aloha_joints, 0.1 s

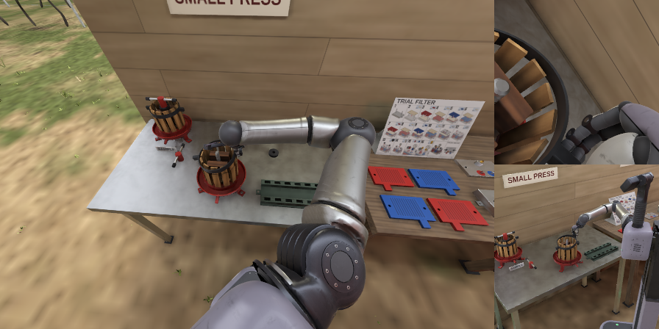R joints 113 73 62 119 -124 -86 91, 466 -306 230, -6 -5 -100, 72 -70 -1, 9, tips 12 26 105, 20 48 105, 5 49 105, -8 34 49. Torso joints 847. Base. Head -40 52. Camera 108 -50 712, 47 -39 -79, -64 -77 0
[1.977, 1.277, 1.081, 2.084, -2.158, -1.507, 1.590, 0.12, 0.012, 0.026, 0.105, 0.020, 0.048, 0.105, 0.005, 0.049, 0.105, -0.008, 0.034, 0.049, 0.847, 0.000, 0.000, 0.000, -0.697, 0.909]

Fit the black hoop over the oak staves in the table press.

[1.967, 1.315, 1.073, 2.106, -2.189, -1.462, 1.611, 0.00, 0.014, 0.039, 0.100, 0.019, 0.043, 0.103, 0.005, 0.042, 0.102, -0.008, 0.034, 0.048, 0.846, 0.000, 0.000, 0.000, -0.696, 0.909]
